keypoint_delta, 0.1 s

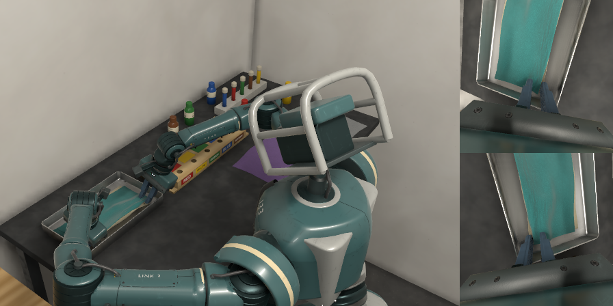R -212 1001 1157, -39 92 3, -77 -34 53, 17. L -345 999 975, -16 92 36, 77 34 -54, 17. Base. Camera 1031, 2 58 81, 100 -4 0

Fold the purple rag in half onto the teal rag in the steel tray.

R501497499 L501497499 B500500500
